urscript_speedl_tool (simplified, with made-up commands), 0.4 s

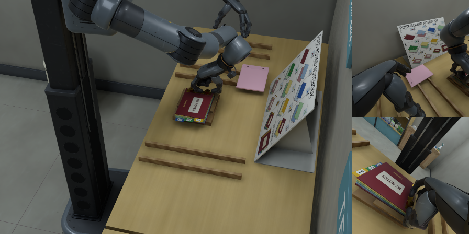R 91 1242 1503, 2 100 0, -96 2 28, 16, tips 17 24 107, 26 69 109, 6 44 74, -13 40 67. L 186 1130 1736, -25 88 -41, -90 -5 43, 96, tips 17 12 122, 29 -105 124, 6 -107 125, -18 -107 121. Base. Camera 1288, -1 67 74, 100 2 0

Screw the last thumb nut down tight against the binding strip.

right: speedl(in_tool([0.003, 0.002, -0.002, 0.00, 0.01, -0.75]), a=5)
right: rq_move(213)
right: set_thumb([0.000, 0.000, 0.000])
right: set_index([0.000, 0.000, 0.000])
right: set_middle([0.000, 0.000, 0.000])
right: set_ring([0.000, 0.000, 0.000])
left: speedl(in_tool([0.000, 0.000, 0.000, 0.00, 0.00, 0.00]), a=5)
left: rq_move(0)
left: set_thumb([0.000, 0.000, 0.000])
left: set_index([0.000, 0.000, 0.000])
left: set_middle([0.000, 0.000, 0.000])
left: set_ring([0.000, 0.000, 0.000])
set_base([0.000, 0.000, 0.000])
